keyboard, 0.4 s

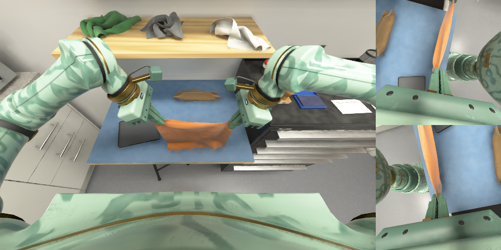R 145 349 220, -26 97 1, 0 -1 100, 3. L -87 324 218, 42 91 2, 1 1 -100, 2. Base. Head 0 58. Camera 1381, 0 85 53, 100 0 0

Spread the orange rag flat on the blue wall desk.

R> d1 f10 w12 i1 x2 L> a1 f10 w12 i1 x2
